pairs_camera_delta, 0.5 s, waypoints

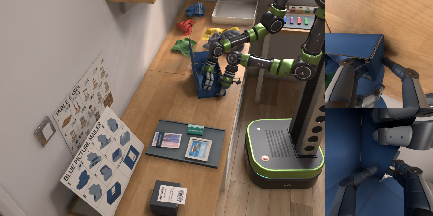R 247 -111 1745, -19 94 -30, 28 -24 -93, 17, tips 0 -11 142, 12 25 148, -12 21 146. L 322 -96 1751, -23 47 85, -9 86 -50, 9, tips 0 15 144, 12 -12 144, -12 -10 145. Base. Camera 1221, -10 -71 -70

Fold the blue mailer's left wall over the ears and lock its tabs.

R: position x=+4 y=+7 z=+5 rotation rx=+1.0 ry=+0.3 rz=-0.8 grip=-15 thumb thumb_x=+0 thumb_y=+2 thumb_z=+0 index index_x=+0 index_y=-16 index_z=-4 middle middle_x=+0 middle_y=-12 middle_z=-3 | L: position x=-1 y=+2 z=+0 grip=+4 thumb thumb_x=+0 thumb_y=-1 thumb_z=+2 index index_x=+0 index_y=-5 index_z=+3 middle middle_x=+0 middle_y=-4 middle_z=+2 | base forward=+0 left=+0 turn_left=+0.0
